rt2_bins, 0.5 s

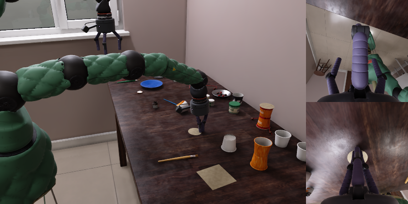R 663 -532 12, 5 -9 -99, -53 -84 5, 2. L 582 -92 348, 0 0 -100, 0 -100 0, 102. Camera -306 -861 624, 78 47 -42, 51 -86 -3

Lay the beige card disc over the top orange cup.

0 103 174 128 128 127 128 255 128 128 128 128 128 128 0
